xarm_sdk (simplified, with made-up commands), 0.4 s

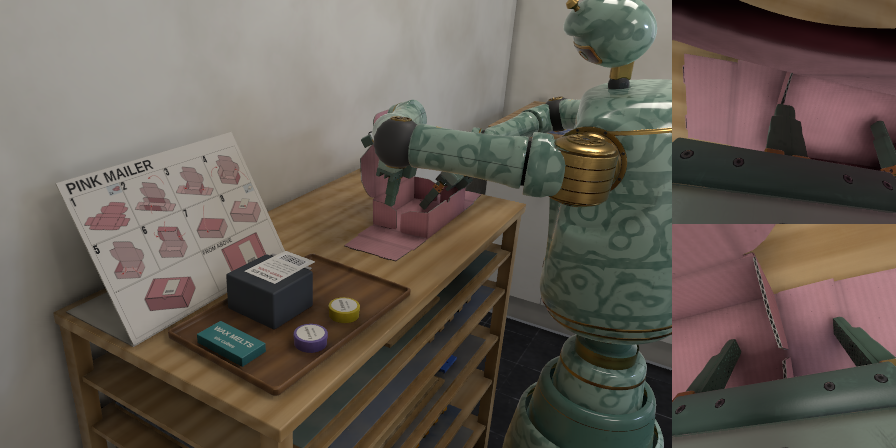R 519 -194 18, 56 0 -83, 0 -100 0, 110. L 533 33 78, 15 0 -99, -1 -100 0, 0. Base. Camera -126 1254 606, 51 -76 -39, -83 -56 2
right.set_servo_cartesian([518.6, -194.2, 18.1, -179.9, -34.0, 0.0])
right.set_gripper_position(848)
left.set_servo_cartesian([532.6, 33.3, 78.5, 179.9, -8.7, -0.5])
left.set_gripper_position(0)
base.move(0.0, 0.0, 0.0)

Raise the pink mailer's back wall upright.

right.set_servo_cartesian([518.5, -195.1, 4.7, -179.8, -33.2, -0.5])
right.set_gripper_position(850)
left.set_servo_cartesian([563.1, 34.3, 116.8, 180.3, -10.7, -0.5])
base.move(0.1, 0.0, 0.0)
